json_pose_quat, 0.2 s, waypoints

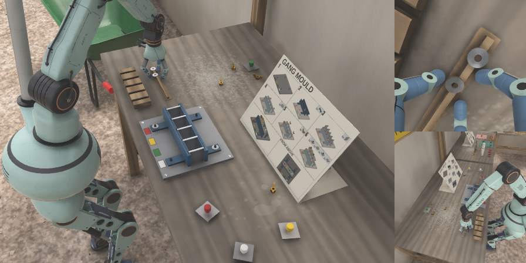R 416 213 21, 0 0 -100, 99 -11 0, 46, tips 0 -31 146, 26 15 147, -27 16 146. Base. Camera -124 -1120 1076, 35 62 -70, 87 -49 0
{"arm": {"position": [0.416, 0.213, 0.021], "rotation": [0.001, 0.746, 0.666, -0.001], "gripper": 0.046, "thumb": [0.000, -0.031, 0.146], "index": [0.026, 0.015, 0.147], "middle": [-0.027, 0.016, 0.146]}, "base": [0.000, 0.000, 0.000]}

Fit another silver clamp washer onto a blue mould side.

{"arm": {"gripper": 0.037, "thumb": [0.000, -0.026, 0.146], "index": [0.022, 0.012, 0.147], "middle": [-0.024, 0.014, 0.146]}}
